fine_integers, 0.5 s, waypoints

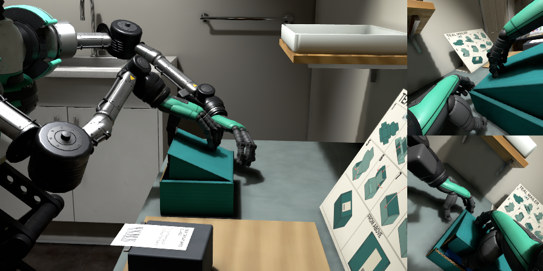R 508 28 901, 15 1 -99, 98 9 15, 77, tips 15 0 124, 21 91 125, 4 93 124, -13 85 121, -28 85 109. L 590 86 847, -1 -53 -85, -76 55 -33, 65, tips 15 -7 124, 21 -87 125, 4 -87 125, -12 -87 122, -28 -89 109. Base. Camera 583 -1133 1245, -4 96 -26, 100 5 1
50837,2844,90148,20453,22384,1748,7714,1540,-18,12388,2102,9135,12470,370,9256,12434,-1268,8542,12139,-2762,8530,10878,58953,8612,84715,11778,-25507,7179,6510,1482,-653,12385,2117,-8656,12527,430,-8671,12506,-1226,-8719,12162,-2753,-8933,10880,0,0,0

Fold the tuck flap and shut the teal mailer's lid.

50552,2812,89190,20486,22450,1585,6323,1552,243,12387,2107,8862,12538,371,8945,12527,-1269,8501,12139,-2777,8564,10919,59010,8623,84691,11780,-25503,7175,6536,1488,-661,12387,2114,-8671,12527,435,-8732,12492,-1222,-8721,12159,-2786,-8901,10900,-9,3,0
